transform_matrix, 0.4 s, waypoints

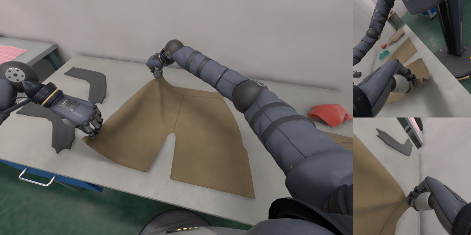R 761 -55 890, 30 -13 -94, 64 76 10, 0, tips 14 40 125, 20 53 126, 4 49 127, -12 47 122, -28 49 110. L 437 195 937, -2 -4 -100, 42 91 -5, 0, tips 14 -44 123, 22 -51 126, 5 -45 124, -12 -47 122, -28 -49 109. Base. Head -12 52. Camera 124 -15 1356, 60 -13 -79, -21 -98 0
right matrix: -0.706 0.641 0.301 0.761 0.635 0.761 -0.131 -0.055 -0.313 0.099 -0.945 0.890; gripper: 0.000; thumb: 0.014 0.040 0.125; index: 0.020 0.053 0.126; middle: 0.004 0.049 0.127; ring: -0.012 0.047 0.122; little: -0.028 0.049 0.110
left matrix: -0.906 0.422 -0.016 0.437 0.422 0.905 -0.043 0.195 -0.004 -0.046 -0.999 0.937; gripper: 0.000; thumb: 0.014 -0.044 0.123; index: 0.022 -0.051 0.126; middle: 0.005 -0.045 0.124; ring: -0.012 -0.047 0.122; little: -0.028 -0.049 0.109
base: 0.000 0.000 0.000
head: -0.209 0.907

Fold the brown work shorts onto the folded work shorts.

right matrix: -0.703 0.639 0.314 0.757 0.641 0.760 -0.112 -0.064 -0.310 0.123 -0.943 0.904; thumb: 0.018 0.064 0.115; index: 0.019 0.038 0.120; middle: 0.005 0.041 0.122; ring: -0.012 0.048 0.122
left matrix: -0.907 0.422 -0.017 0.430 0.422 0.906 -0.043 0.179 -0.003 -0.046 -0.999 0.959; thumb: 0.022 -0.083 0.098; index: 0.018 -0.024 0.111; middle: 0.005 -0.036 0.118; ring: -0.012 -0.048 0.122
head: -0.207 0.906
